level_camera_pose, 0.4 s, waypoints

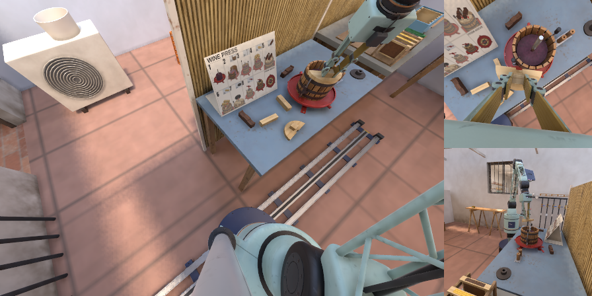R 472 425 581, 2 97 23, 100 1 -10, 32. Base. Head 31 64. Camera 1445, 0 90 44, 100 0 0
R618606395502597523600501490032 B500500500 E500500

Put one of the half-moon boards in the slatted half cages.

R632603408492597522594500534021
